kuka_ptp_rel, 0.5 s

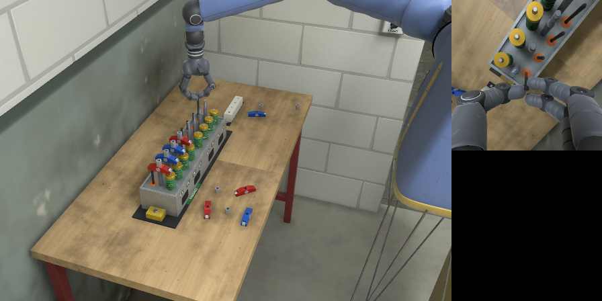R joints 94 32 -115 61 -71 18 85, 954 -356 196, -4 7 -100, 81 59 1, 0, tips 0 -13 158, 15 10 160, -15 8 159. Torso joints 906. Base. Camera 251 1156 1162, 29 -75 -60, -93 -36 0

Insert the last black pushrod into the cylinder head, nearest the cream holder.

PTP_REL {A1 -2.18, A2 -0.91, A3 -1.58, A4 -1.55, A5 3.01, A6 0.23, A7 0.16}
SET_torso({t1 -4.1})
